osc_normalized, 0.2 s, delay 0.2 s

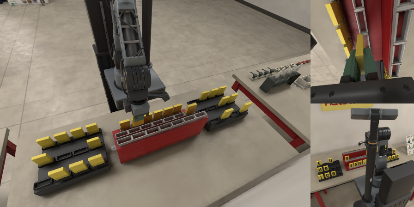R 402 -61 180, 0 -1 -100, 100 -4 0, 11. Base. Camera 730 -173 658, -57 32 -76, 42 91 6

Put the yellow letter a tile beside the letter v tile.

[0.019, 0.299, -0.008, 0.000, 0.000, 0.000, 1.00, 0.000, 0.000, 0.000]
